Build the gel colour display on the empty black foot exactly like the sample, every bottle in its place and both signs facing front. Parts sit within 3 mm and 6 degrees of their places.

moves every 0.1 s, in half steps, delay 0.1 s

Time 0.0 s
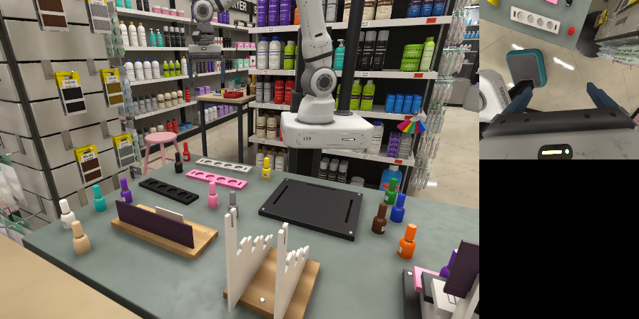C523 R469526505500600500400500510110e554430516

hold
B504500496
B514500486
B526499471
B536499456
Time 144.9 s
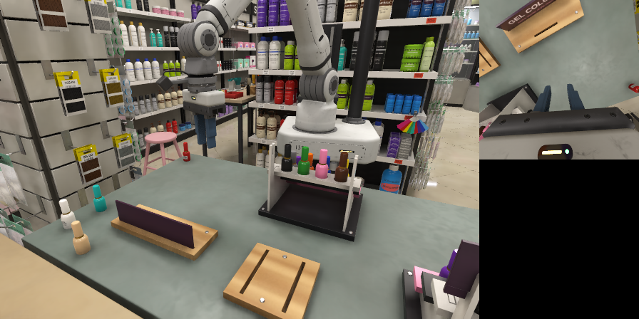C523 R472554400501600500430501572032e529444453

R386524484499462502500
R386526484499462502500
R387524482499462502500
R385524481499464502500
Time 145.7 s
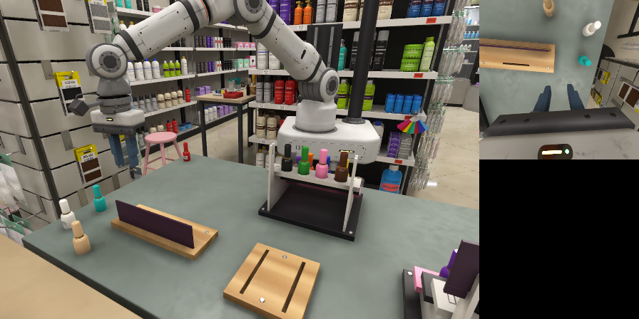C523 R425564393501600501404501526032e498477443

R405536484499484502500
R431536487499492502500
R465532492
R488524497
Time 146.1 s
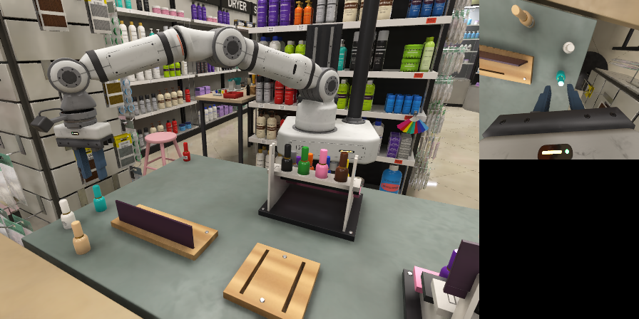C523 R410571391501600501402501519032e488500440

hold
hold
R500500500
hold
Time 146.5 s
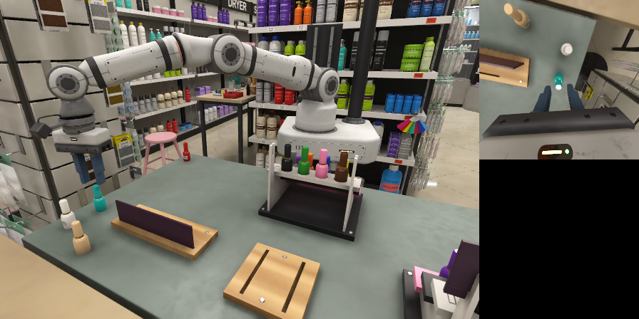C523 R410572391500600501402500519032e488501440

hold
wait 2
R502522501500500500492
R502542501
R502546501
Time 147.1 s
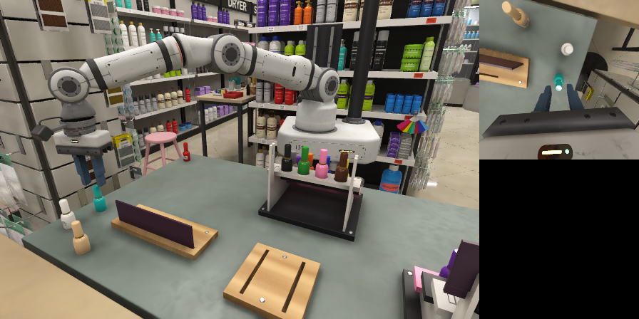C523 R410576391500600501402500519024e488502440

R500532500
R500516500
hold
hold
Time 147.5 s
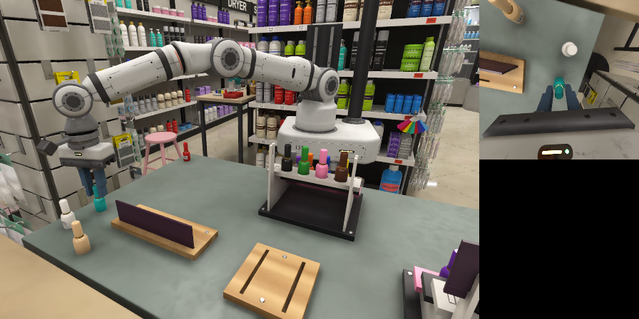C523 R410581391500600501402500519024e487504439

R500500500500500500476
R500500500
hold
hold
hold
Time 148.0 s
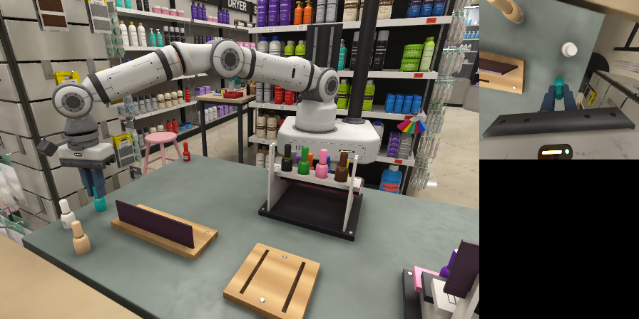C523 R410581391500600501402500519014e487504439

hold
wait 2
R510476503
R522454504
R551440510499504502500
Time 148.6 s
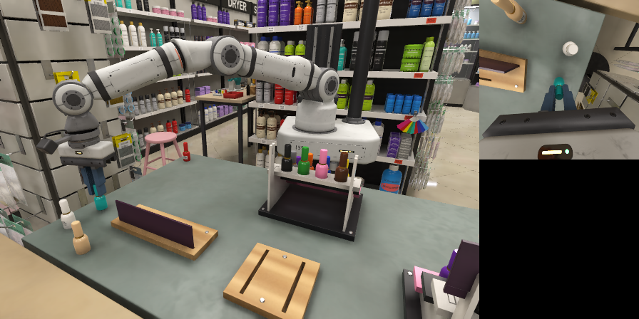C523 R412577391500600501402500519014e489498440

R581448516500508500500
R601454519500512500500
R607462519501516498500
R607468519501520498500
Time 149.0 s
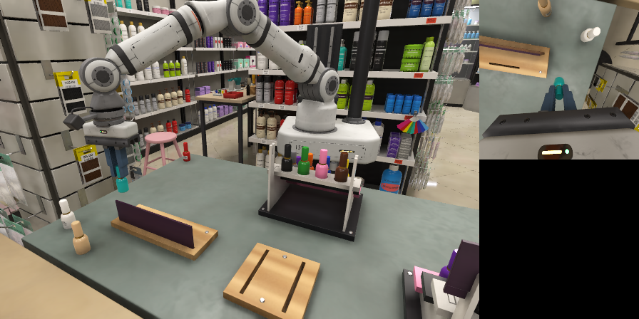C523 R431567394499600500404499527014e502472443

R609470519501522498500
R609472519501522498500
R607472519501522498500
R607472517501522498500
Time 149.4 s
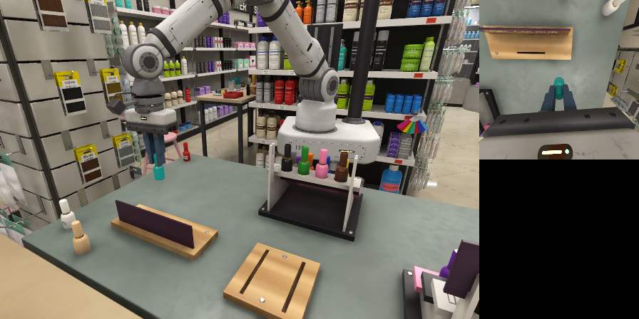C523 R453561398500600500409500542014e516454448

R608472515500522500500
R608472513500522500500
R608472509501522498500
R608472507501522498500
